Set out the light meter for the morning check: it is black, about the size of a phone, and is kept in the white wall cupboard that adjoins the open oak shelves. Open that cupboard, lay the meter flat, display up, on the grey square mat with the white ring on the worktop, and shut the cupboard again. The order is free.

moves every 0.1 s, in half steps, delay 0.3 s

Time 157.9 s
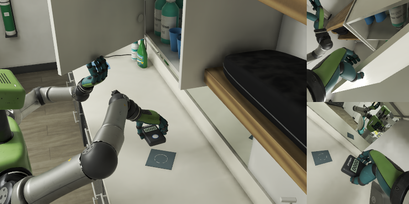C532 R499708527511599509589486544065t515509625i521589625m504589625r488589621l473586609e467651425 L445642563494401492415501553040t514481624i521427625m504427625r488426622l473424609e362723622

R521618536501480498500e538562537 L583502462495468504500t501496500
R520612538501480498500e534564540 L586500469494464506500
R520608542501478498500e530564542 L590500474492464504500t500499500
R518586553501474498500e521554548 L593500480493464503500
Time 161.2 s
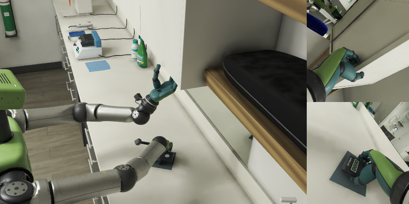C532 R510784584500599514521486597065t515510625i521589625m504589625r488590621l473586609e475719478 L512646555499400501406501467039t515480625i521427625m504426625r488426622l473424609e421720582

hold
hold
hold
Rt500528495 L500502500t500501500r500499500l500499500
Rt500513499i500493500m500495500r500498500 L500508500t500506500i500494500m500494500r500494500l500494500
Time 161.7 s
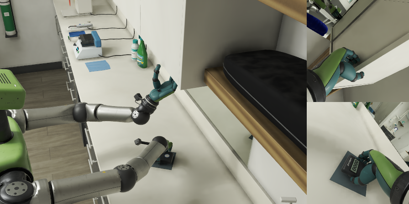C532 R510784584500599514521486597065t515510625i521589625m504589625r488590621l473586609e475719478 L512646555499400501406501467039t515480625i521427625m504426625r488426622l473424609e421720582

R498498499t500499500i500501500m500500501r500501500 L500516500t500512500i500488500m500489500r500488500l500489500
Rm500501500l500501500 L494526501t500516500i500484500m500484500r500485500l501489500
R500496500t500499500i500502500m500502500r500502500 L489534502t500516500i500485500m500485500r500485500l500486497
R500490500t500499500i500502500m500502499r500502500l500503500 L474530507l500491497
R498482496t500498500i500503500m500503500r500504500l501501500 L457522510
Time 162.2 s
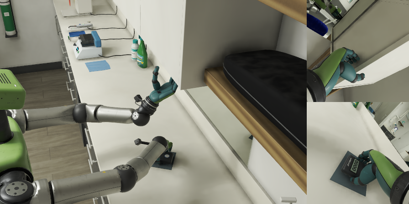C532 R510784584500599514521486597068t515507625i521590625m504590626r488591621l473586609e475719478 L512649555499400501406501467055t515488625i521418625m504418625r487418622l472415610e421721582

R494468491t500489500i500509500m500508500r500508500l500509497 L441514516e464520543
R492458487t500485499i500510500m500513500r500513500l500511495 L432508519e458516549
R487454472t500488499m500510500r500509500l499511495 L426506520e453518548
R480458455i500503500m500504500r500503500 L427504519e454518544
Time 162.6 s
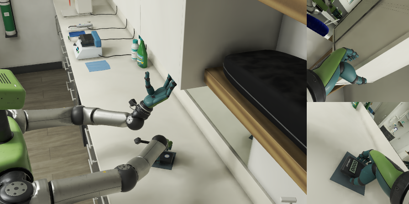C532 R509782584500599514521486597073t515505625i521593626m504593625r487594622l473589609e476717477 L505654557500400501406500467080t515501625i521406625m504406625r487406622l472404607e417727586

R474460434i500499500m500499500l499505498 L430504518
R469466424i500499500 L438502516
R470470422r500499500e518448420 L456502511
R472472431e511454430 L474502507
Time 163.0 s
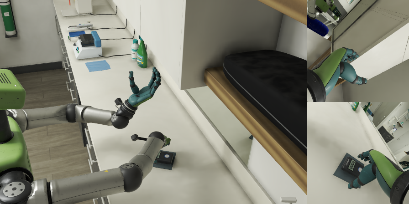C532 R506772576501599514521486597096t515491624i521602625m504604626r487604622l473598606e481708468 L489656561500400500406500467081t515501625i521406625m504406625r487405622l472404607e407730597

R480480451e505470450 L488502504
R488488471i500505499e501484469
R496496485e500494486
R499498494
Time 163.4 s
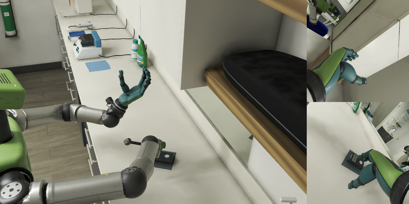C532 R500765561501599514521486597094t515491624i521597627m504603625r487603622l472602604e485697451 L481656563499400500406500467081t515501625i521406625m504406625r487405622l472404607e400733602

hold
hold
hold
hold
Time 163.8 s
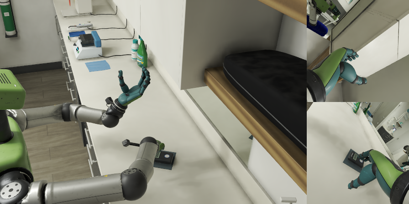C532 R499764558500599514521486597096t515491624i521602625m504603625r487603622l472602604e485694447 L481656563499400500406501467081t515501625i521406625m504406625r487405622l472404607e400733602

hold
hold
hold
hold
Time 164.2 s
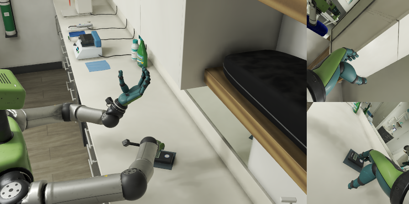C532 R499764558500599514521486597096t515491624i521602625m504603625r487603622l472602604e485694447 L481656563499400500406501467081t515501625i521406625m504406625r487405622l472404607e400733602

hold
hold
hold
hold
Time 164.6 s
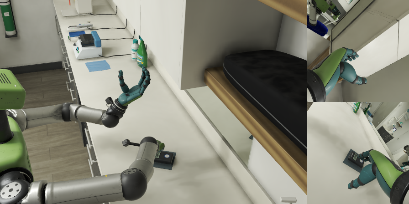C532 R499764558500599514521486597096t515491624i521602625m504603625r487603622l472602604e485694447 L481656563499400500406501467081t515501625i521406625m504406625r487405622l472404607e400733602

done
